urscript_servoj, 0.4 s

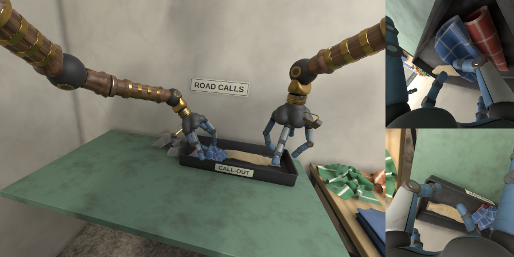R joints 54 93 -120 97 89 -60 -28, 671 -376 169, 0 0 -100, 34 94 0, 58, tips 0 -39 179, 146 0 158, 0 39 179, -146 0 158. L joints 21 57 -85 59 97 -53 -67, 778 -81 83, 1 -67 -75, 0 75 -67, 25, tips 0 23 178, 139 0 164, 0 -21 177, -137 0 165. Torso joints 478. Base. Camera -42 -196 485, 90 22 -36, 26 -96 6
servoj([0.9467, 1.6299, -2.0903, 1.6979, 1.5560, -1.0443, -0.4853]) # right
rq_move(180) # right
set_thumb([0.000, -0.039, 0.179]) # right
set_index([0.146, 0.000, 0.158]) # right
set_middle([0.000, 0.039, 0.179]) # right
set_ring([-0.146, 0.000, 0.158]) # right
servoj([0.3705, 0.9866, -1.4909, 1.0327, 1.6988, -0.9327, -1.1647]) # left
rq_move(223) # left
set_thumb([0.000, 0.023, 0.178]) # left
set_index([0.139, 0.000, 0.164]) # left
set_middle([0.000, -0.021, 0.177]) # left
set_ring([-0.137, 0.000, 0.165]) # left
set_torso([0.478])
set_base([0.000, 0.000, 0.0000])

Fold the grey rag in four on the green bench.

set_thumb([0.000, -0.038, 0.179]) # right
set_middle([0.000, 0.038, 0.179]) # right
set_ring([-0.146, 0.000, 0.157]) # right
servoj([0.3715, 0.9867, -1.4916, 1.0354, 1.6978, -0.9323, -1.1625]) # left
rq_move(206) # left
set_thumb([0.000, 0.028, 0.179]) # left
set_index([0.146, 0.000, 0.158]) # left
set_middle([0.000, -0.029, 0.179]) # left
set_ring([-0.145, 0.000, 0.158]) # left
set_base([0.000, 0.000, 0.0004])
